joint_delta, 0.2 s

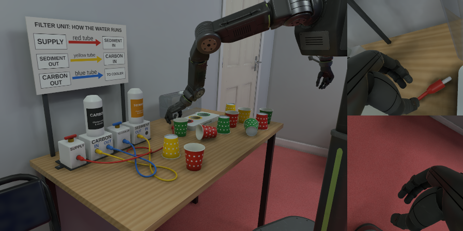R joints 20 87 -48 123 62 -77 132, 344 -382 205, 0 42 -91, 0 -91 -42, 24, tips 13 21 105, 20 58 105, 5 58 105, -8 34 56, -18 32 50. L joints 66 54 -121 75 32 -50 137, 493 471 52, 12 -2 -99, -38 -92 -3, 23, tips 13 -21 104, 20 -57 105, 6 -57 105, -8 -34 55, -18 -32 50. Torso joints 838. Base. Camera -587 967 418, 88 -40 -27, -42 -91 1

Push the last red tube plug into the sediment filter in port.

R500499500500500499500499t500499499m500500500l500500500 L489476503462501524492501t500500500i500499500m500501500r500500500l501500500 B500500500
